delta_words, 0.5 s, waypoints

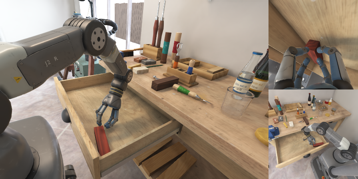R -99 406 441, -30 75 -59, 87 -4 -50, 33, tips 0 -23 122, 22 0 122, 0 23 122, -22 0 122. Camera 1177, 3 47 88, 100 -7 0

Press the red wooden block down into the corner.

R left 11 down 17 near 17 tipnear 1 cw 2 tipleft 3 open 4t500499501i502500501m500502501r498500501
